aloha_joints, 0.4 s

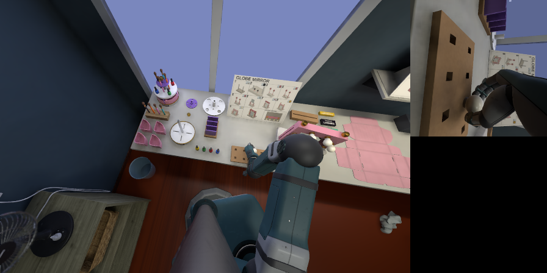R joints -62 68 117 -59 -56, 313 437 42, 65 16 -74, -24 97 0, 32, tips 15 21 125, 24 68 126, 7 68 126. Torso joints 766. Base. Head 80 67. Camera -50 231 913, 7 38 -92, 99 -17 0
[-1.084, 1.184, 2.045, -1.027, -0.985, 0.33, 0.015, 0.021, 0.125, 0.024, 0.068, 0.126, 0.007, 0.068, 0.126, 0.766, 0.000, 0.000, 0.000, 1.398, 1.169]

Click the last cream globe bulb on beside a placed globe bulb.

[-1.083, 1.132, 2.082, -1.010, -0.980, 0.14, 0.016, 0.039, 0.120, 0.023, 0.059, 0.123, 0.006, 0.061, 0.122, 0.766, 0.000, 0.000, 0.000, 1.397, 1.169]
